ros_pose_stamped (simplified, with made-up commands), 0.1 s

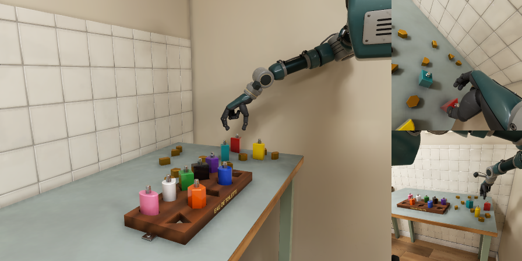R 508 -320 114, 0 0 -100, 97 25 0, 50, tips 15 14 124, 24 79 126, 6 79 125, -10 40 66, -21 39 60. Base. Camera 84 750 316, 49 -85 -18, -87 -49 -3
pose: {position: {x: 0.5079, y: -0.3201, z: 0.1145}, orientation: {x: 0.611, y: 0.792, z: -0.001, w: 0.002}}
gripper: {position: 0.0502}
thumb: {thumb_x: 0.0152, thumb_y: 0.0141, thumb_z: 0.1244}
index: {index_x: 0.0237, index_y: 0.0793, index_z: 0.1256}
middle: {middle_x: 0.0063, middle_y: 0.0794, middle_z: 0.1253}
ring: {ring_x: -0.0098, ring_y: 0.0401, ring_z: 0.0658}
little: {little_x: -0.0214, little_y: 0.0391, little_z: 0.0596}
base: {forward: 0.0000, left: 0.0000, turn_left: 0.000}

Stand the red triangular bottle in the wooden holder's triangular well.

pose: {position: {x: 0.5177, y: -0.3501, z: 0.1060}, orientation: {x: 0.631, y: 0.776, z: 0.000, w: 0.003}}
gripper: {position: 0.0504}
thumb: {thumb_x: 0.0153, thumb_y: 0.0138, thumb_z: 0.1244}
index: {index_x: 0.0238, index_y: 0.0791, index_z: 0.1256}
middle: {middle_x: 0.0063, middle_y: 0.0793, middle_z: 0.1253}
ring: {ring_x: -0.0099, ring_y: 0.0408, ring_z: 0.0652}
little: {little_x: -0.0210, little_y: 0.0391, little_z: 0.0590}
base: {forward: 0.0001, left: 0.0000, turn_left: 0.000}
